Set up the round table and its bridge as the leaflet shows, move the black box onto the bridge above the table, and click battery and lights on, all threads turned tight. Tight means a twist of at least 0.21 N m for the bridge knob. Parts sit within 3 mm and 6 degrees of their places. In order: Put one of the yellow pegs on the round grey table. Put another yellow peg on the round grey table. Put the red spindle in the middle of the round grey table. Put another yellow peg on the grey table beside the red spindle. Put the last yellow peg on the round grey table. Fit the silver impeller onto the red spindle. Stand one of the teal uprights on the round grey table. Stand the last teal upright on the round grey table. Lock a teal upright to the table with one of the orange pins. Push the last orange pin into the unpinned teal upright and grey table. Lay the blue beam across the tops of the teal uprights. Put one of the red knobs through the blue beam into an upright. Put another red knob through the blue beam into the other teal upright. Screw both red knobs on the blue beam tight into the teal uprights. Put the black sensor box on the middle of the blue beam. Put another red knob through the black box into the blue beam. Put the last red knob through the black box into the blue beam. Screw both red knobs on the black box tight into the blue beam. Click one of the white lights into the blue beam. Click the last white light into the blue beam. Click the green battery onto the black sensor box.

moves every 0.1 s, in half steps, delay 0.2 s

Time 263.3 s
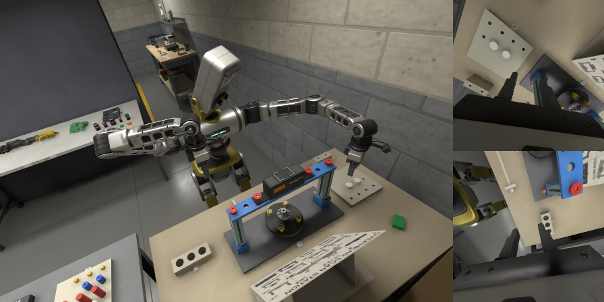C538 R457637392500600499534499406039e385589390 L609680410500600500437500423045e587629478

L543602556500470500500e502522526
L538600549500472500500
L523584531498482498500
L508564513
L502534502500500500500
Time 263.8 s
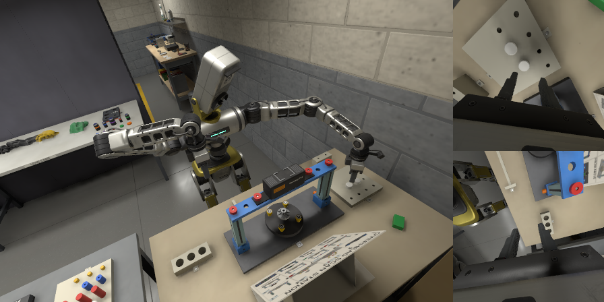C538 R457638392500600500534500406039e385589390 L621707425500600500462500408045e588637487

hold
hold
hold
L500518500
L500536500
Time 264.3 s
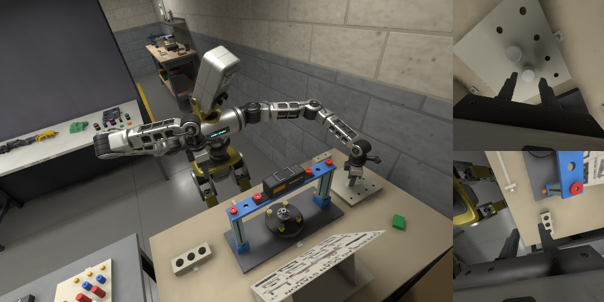C538 R457638392500600500534500406039e385589390 L622716426500600500464500407045e587640486

L498542500
L500534498
L500520500
L500506500500500500473
L500500500
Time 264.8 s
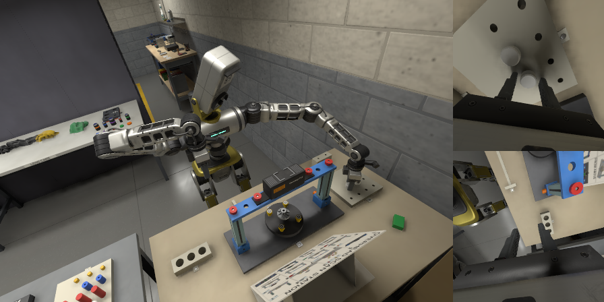C538 R457638392500600500534500406039e385589390 L622724426500600500464500407045e587643484

hold
hold
L500496500
L500476500
L500450498
L493424491
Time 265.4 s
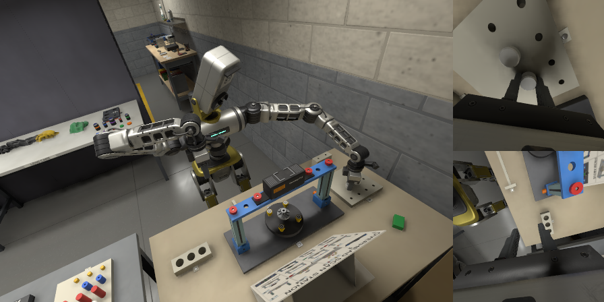C538 R457638392500600500534500406039e385589390 L622725426500600500464500407030e587643483

L483408482e502464514
L466398467500500500500
L452396453
L447396446
L447396444
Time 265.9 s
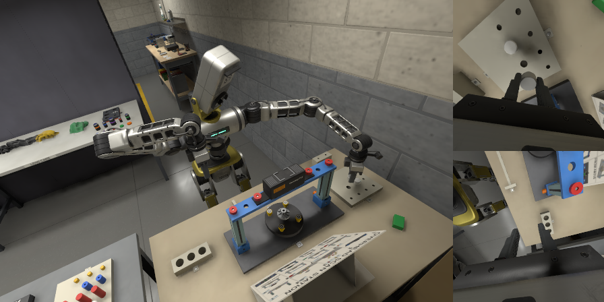C538 R457637392500600500534500406039e385589390 L618704422500600499465500407030e588636487

L447396444
L447396444e491460455
L445396444
L443398444
L434406442
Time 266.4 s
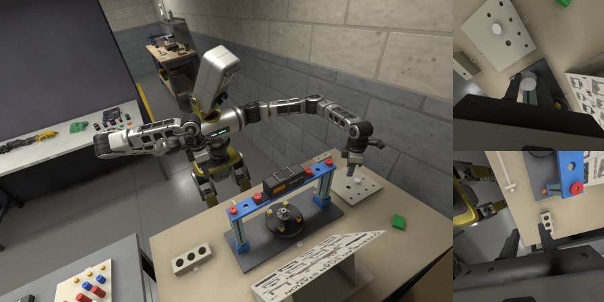C538 R457638392500600500534500406039e385589390 L604676407500600500464500407030e587627477

L422418439
L407436440
L398456441e468470440
L388474443e466476441
L382490446e462482441
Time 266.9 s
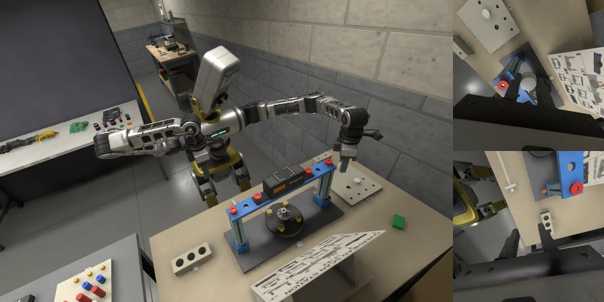C538 R457638392500600500534500406039e385589390 L584652392500600500464500407030e581618461

L382498446
L382500448
L380500448
L380500448e435488433
L380500448e427486437
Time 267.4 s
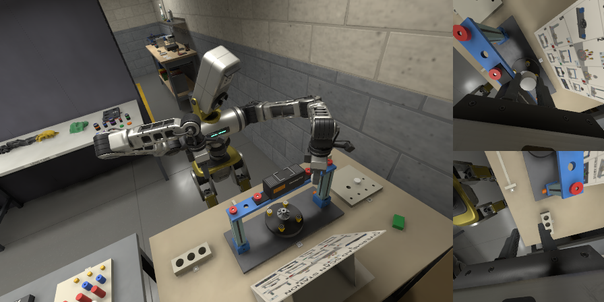C538 R457638392500600500534500406039e385589390 L553649377500600500464500407030e569613444

L380500448e417490438
R500500500 L380502448e407496440
L381500450e398496445
L380500460e398498455
L383500478e408498468
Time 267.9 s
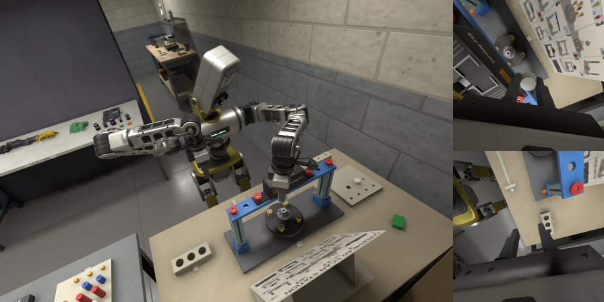C538 R457638392500600500534500406039e385589390 L520649362500600500464500407030e548611427

L404500523e468494493
L432502567
L462520569
L484542539
L496540513
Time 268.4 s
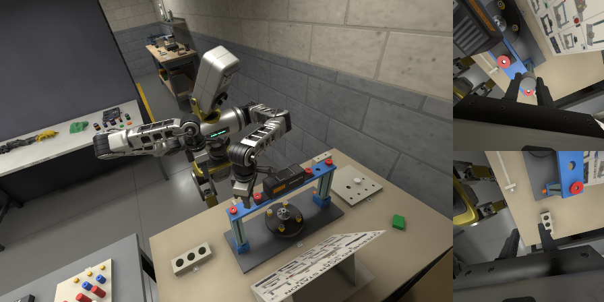C538 R457637392500600500534500406039e385589390 L492649366500600499464499407030e536610422

L500520502
hold
hold
hold
L502502502
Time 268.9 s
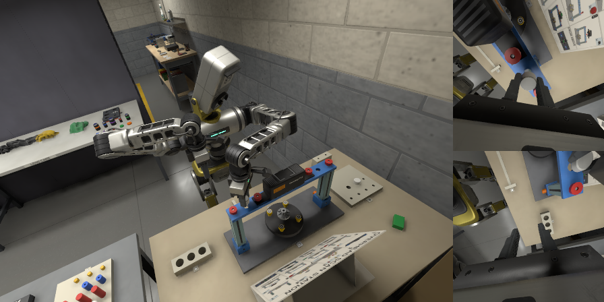C538 R457637392500600500534500406039e385589390 L491656368500600500464500407030e538613421

L502506502
L500510502500498500500
L500510500
L500510500
L500510500
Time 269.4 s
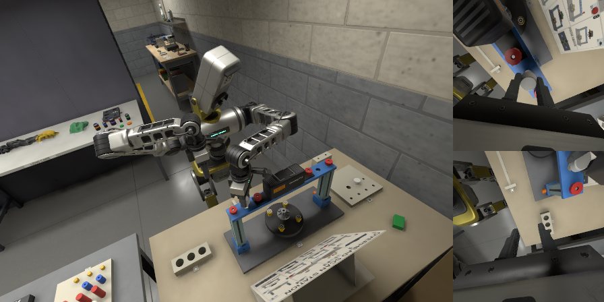C538 R457637392500600500534500406039e385589390 L491657369500600500465500406030e539614421

L500512500
L500512500
L500510500
L500514500
L500516500
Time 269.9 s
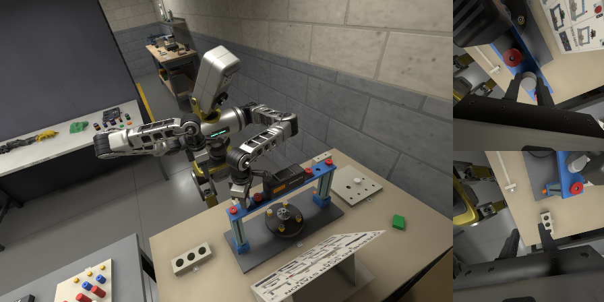C538 R457637392500600500534500406039e385589390 L491660369500600500465500406030e539615421

L500516500
L500514500
L500518500
L500522500
L500526500
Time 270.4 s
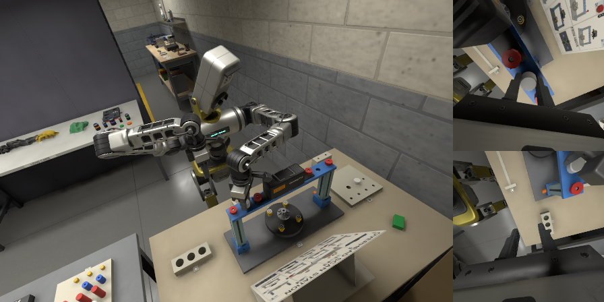C538 R456637392500600499534499406039e385589390 L491662369500600499465499406030e540616421

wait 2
L500516500
L500510500
L500506500e498492500
L500500500e498492500
L500496500
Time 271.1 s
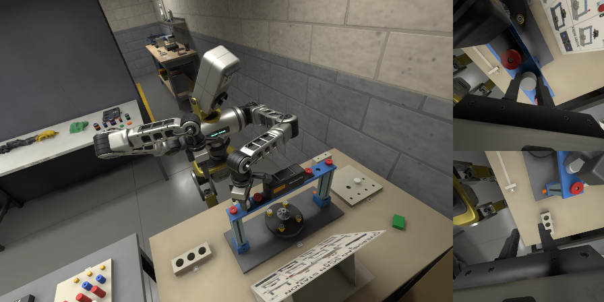C538 R456638392500600499534500406039e385589390 L491663369500600500465499406030e540617421

hold
hold
L500496500500500500514
hold
hold
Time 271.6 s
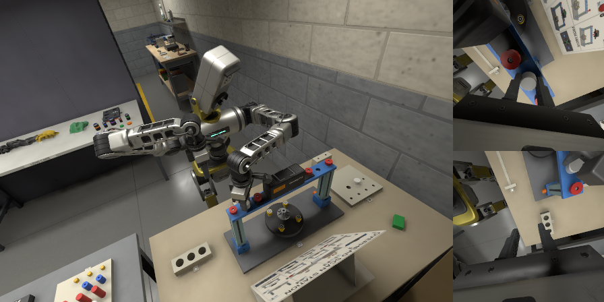C538 R457637392500600500534500406039e385589390 L491663369500600500465500406030e540616421

hold
L500496500
L500476500
L500452500
L500430500
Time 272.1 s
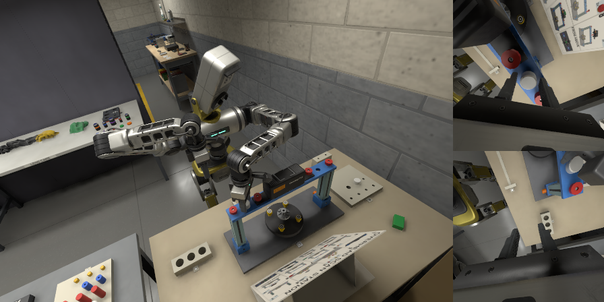C538 R457637392500600500534500406039e385589390 L491661369500600500465500406044e540616421

L507418505
L535424517e515460520
L567442530e548464533
L598468541e579470552
L613490549e595486562
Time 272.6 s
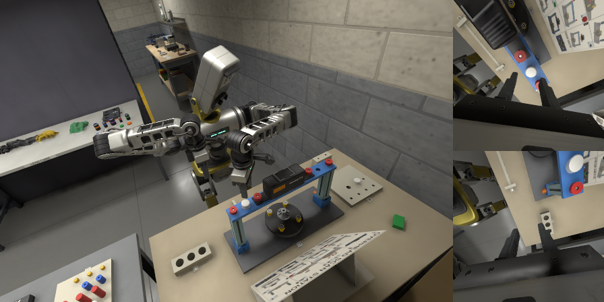C538 R456638392500600500534500406039e385589390 L496643371500600500465500406044e539607424

L619500550e595506566
L619502550e586512567
L618502552e575498577
L618500552e566496583
L618500552e559510580
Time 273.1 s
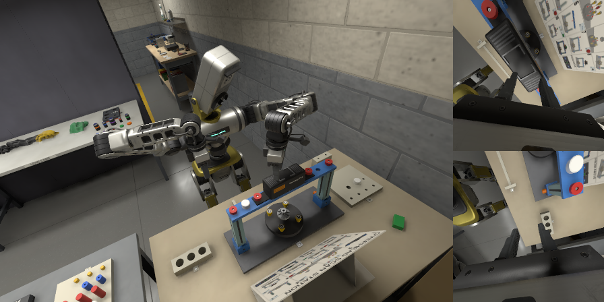C538 R457638392500600500534500406039e385589390 L526640384500600500465500406044e562605440

L618500552e552520575
L617500550e544520572
L618500552e534510574
L620500552e528508573
L617504550e522512565
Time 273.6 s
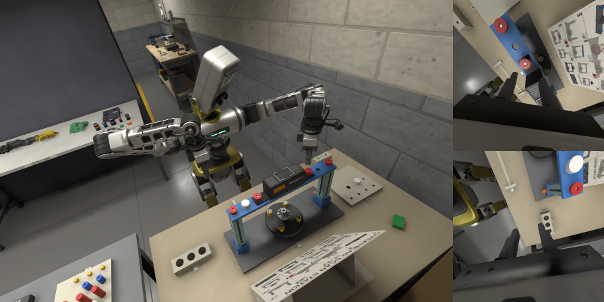C538 R457638392500600500534500406039e385589390 L558640398499600500465500406044e578608462

L615518551e521524555
L613534549e518530552
L606552544e516534548
L596570542e513536545
L583588538
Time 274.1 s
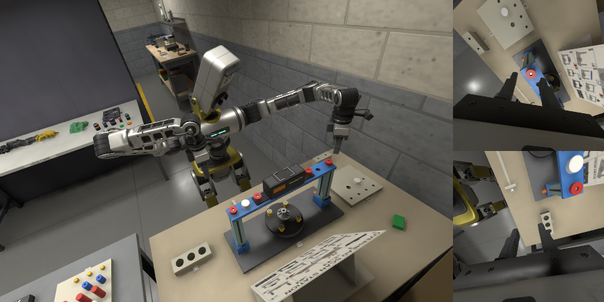C538 R457638392500600500534500406039e385589390 L589645412499600500465500406044e584613479

L574598533
L569604530
L567604528
L567604528
L567606530
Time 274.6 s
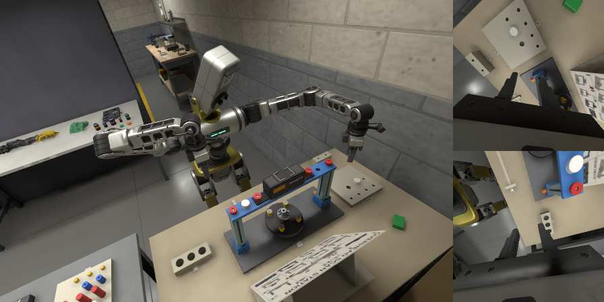C538 R457637392500600500534500406039e385589390 L610671422500600500465500406044e587623489

L567606530
L565606528
L563604525
L554600522
L532586513e497526470
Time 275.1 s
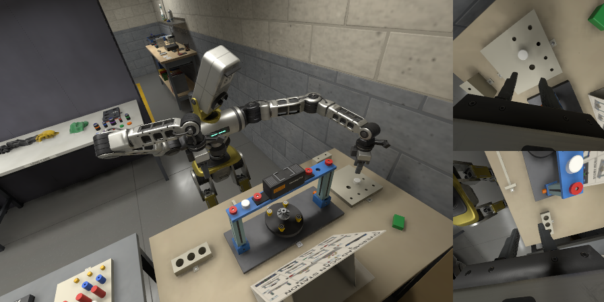C538 R457637392500600500534500406039e385589390 L628699430500600501465500406044e588632488

L512564502
L502532498
hold
hold
L500498498
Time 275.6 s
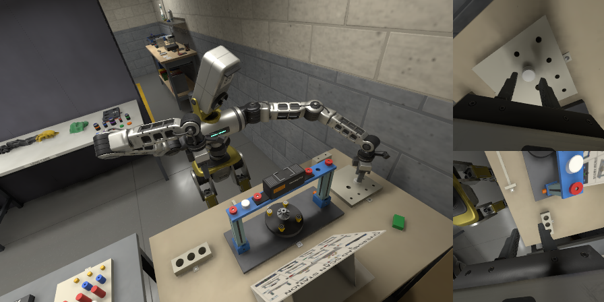C538 R457637392500600500534500406039e385589390 L634716432500600500465500406044e587639482

hold
hold
L500500498
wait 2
L500504500
L500518500
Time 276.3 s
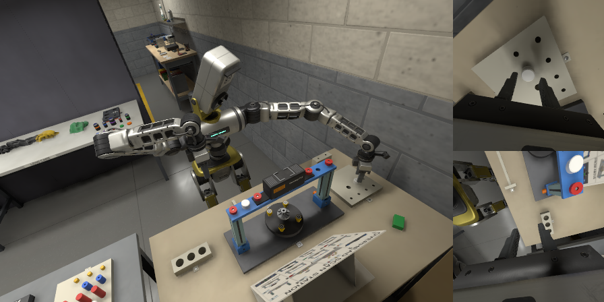C538 R457637392500600500534500406039e385589390 L634716432500600500465500406044e587639482

L500534500
L500540500
L498536500500502500500
L500520500
L500506500500500500474
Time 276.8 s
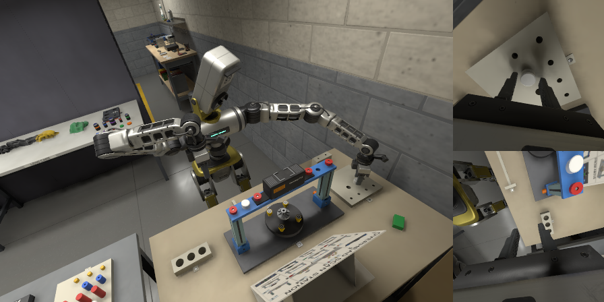C538 R457638392500600500534500406039e385589390 L634722432500600500465500406044e587641479

L500500500
hold
hold
L500496500
L500476500
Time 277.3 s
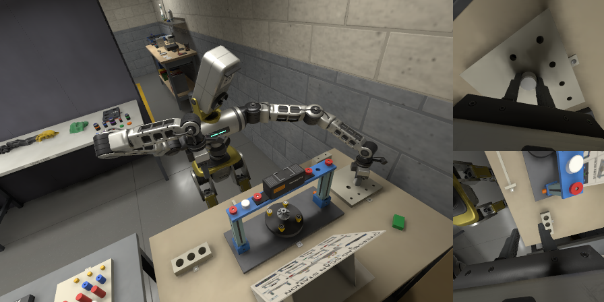C538 R457638392500600500534500406039e385589390 L634725432500600500465500406030e586643479

L498452498
L491424491
L479408481
L460402466500500500500e503458522
L442402454e500458510
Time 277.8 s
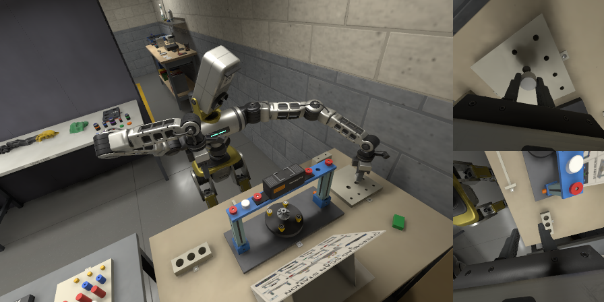C538 R457637392500600500534500406039e385589390 L632710430500600500465500406030e587636484

L435402447
L433402446
L432402444
L434400444
L435400446
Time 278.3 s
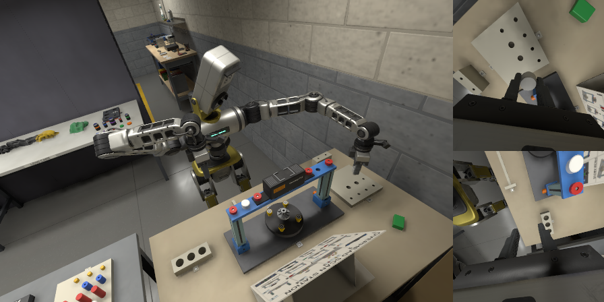C538 R457638392500600500534500406039e385589390 L617686418501600500465500406030e587629484

L433402446e487456457
L433404446
L429406450
L412422467
L393444489
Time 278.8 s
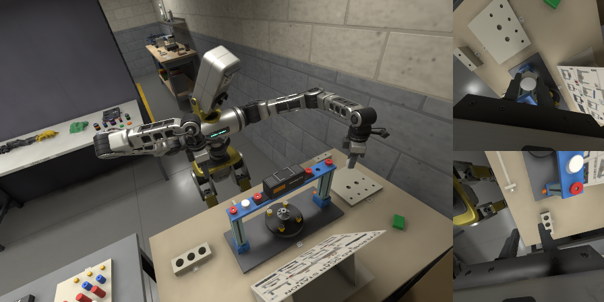C538 R457638392500600500534500406039e385589390 L599659403500600500465500406030e585618474

L384472512e498480512
L389496526
L425528522
L467548509
L492538501
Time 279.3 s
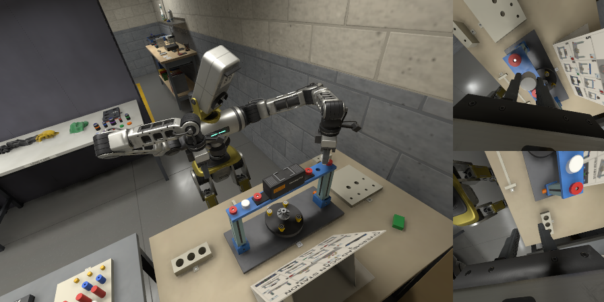C538 R456637392500600500534500406039e385589390 L571650403501600500465500406030e583612472

hold
hold
hold
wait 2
L500502502
hold
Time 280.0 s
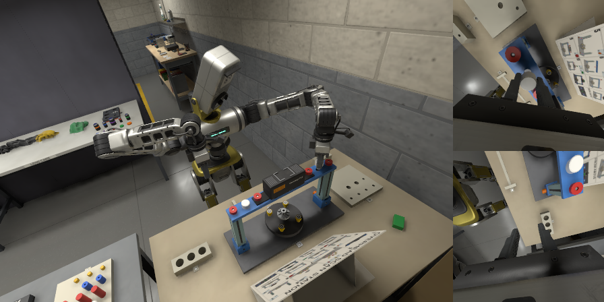C538 R457638392500600500534500406039e385589390 L569656404500600500465500406030e584615473

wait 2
L500502500
L500506502
L500508502
L500510502
L500510500
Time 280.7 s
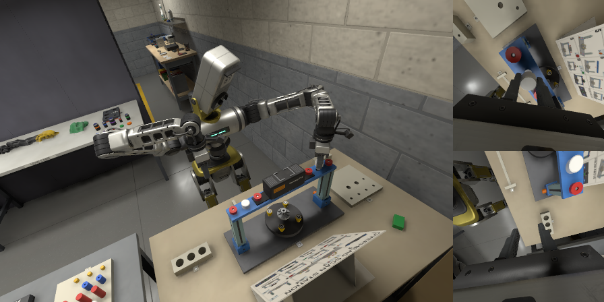C538 R457637392500600500534500406039e385589390 L569657404500600500465500406030e584615474

L500510500
L500512500
L500512500
L502512500
L502514500
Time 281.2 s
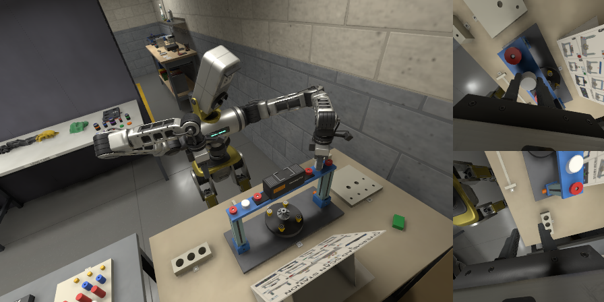C538 R457637392500600500534500406039e385589390 L569659404500600500465500406030e584616474

L502518500
L502516500
L502516500
L502520500
L502522500
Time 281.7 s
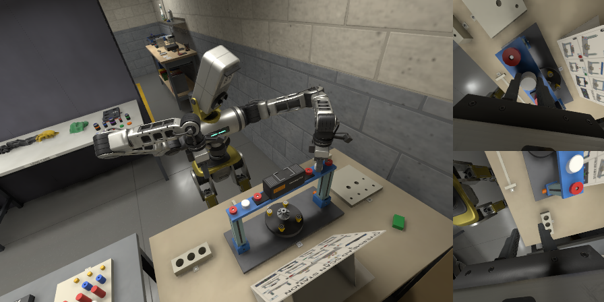C538 R456637392500600499534500406039e385589390 L569661404500600500465500406030e585617474

L502526502
L502520502
hold
L502518500
L502514500
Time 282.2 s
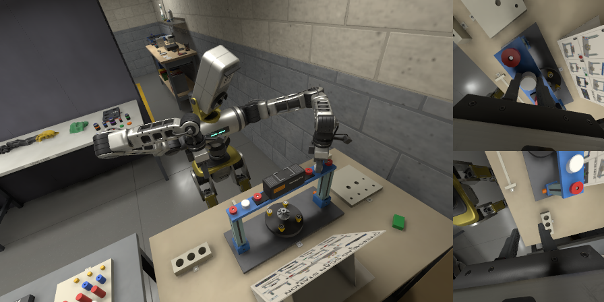C538 R456638392500600499534499406039e385589390 L569663404500600499465499406030e585618474

L502510500
L502504500
L502500500
L502498500
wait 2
L502498500500500498514
hold
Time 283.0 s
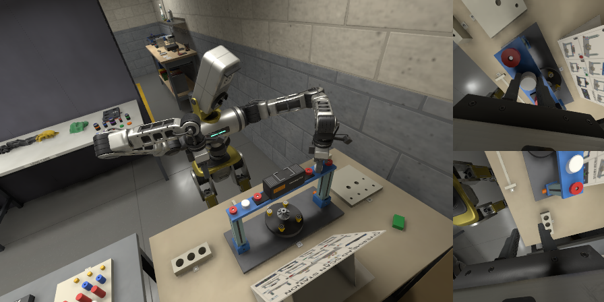C538 R456637392500600500534500406039e385589390 L569663404500600500465500406030e585618474

hold
hold
L498492500
L498472500
L500454500
L500442500e491470493
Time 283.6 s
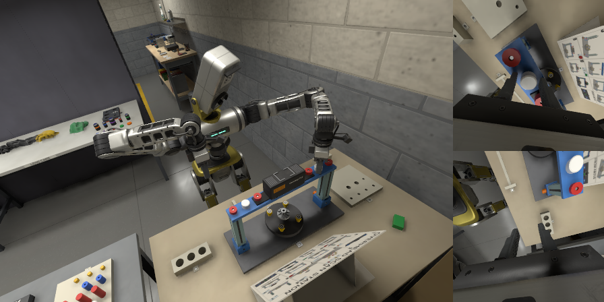C538 R457637392500600500534500406039e385589390 L569660404501600500465500406044e584617474

L494440485
L482440452
L472446425
L464454413
L467464420
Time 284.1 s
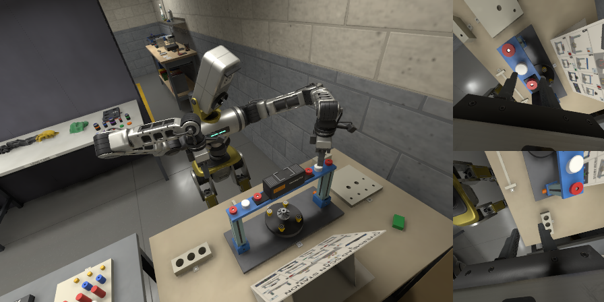C538 R457637392500600499534500406039e385589390 L567646398500600500465500406044e581611468

L476474439500500500500
L486486462
L493494483
hold
hold
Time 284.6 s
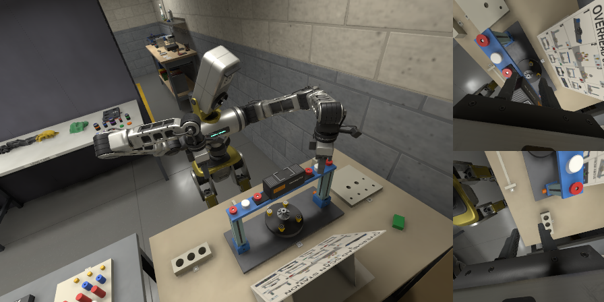C538 R457637392500600499534500406039e385589390 L560638381500600500465500406044e570605450

hold
B500500498
B498500493
B496500485
B493500477
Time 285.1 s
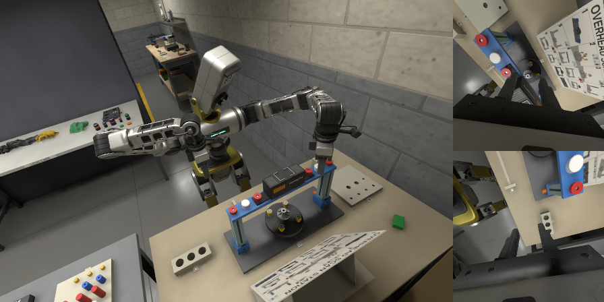C538 R456637392500600500533500406039e385589390 L560638381500600500464500407044e570605449

R498500500 L498500498 B491500469
B489500461
B487501453
B485501446
L498500500 B484501440
